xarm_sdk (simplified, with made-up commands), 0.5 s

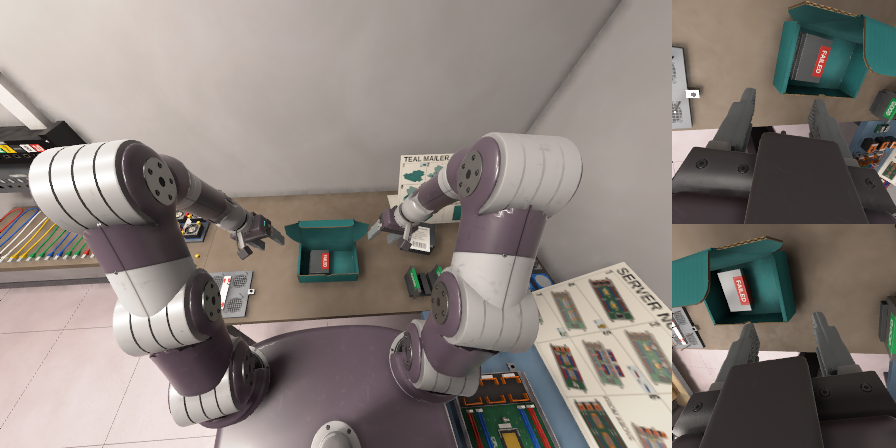R 407 -182 1068, 18 33 -93, -6 -94 -34, 60. L 415 161 1066, 14 -34 -93, -2 -94 34, 60. Base. Head -5 52. Camera 18 -7 1650, 61 -5 -79, -9 -100 0
right.set_servo_cartesian([407.3, -182.3, 1067.7, -159.8, -8.5, -6.6])
right.set_gripper_position(541)
left.set_servo_cartesian([415.0, 160.9, 1066.4, 159.9, -7.9, 1.5])
left.set_gripper_position(538)
base.move(0.0, 0.0, 0.0)
head.move(-4.9, 51.9)

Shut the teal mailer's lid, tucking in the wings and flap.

right.set_servo_cartesian([427.4, -178.5, 1070.1, -158.8, -9.1, -4.3])
right.set_gripper_position(785)
left.set_servo_cartesian([436.3, 155.4, 1067.9, 158.8, -8.9, -1.3])
left.set_gripper_position(782)
base.move(0.1, -0.1, 0.0)
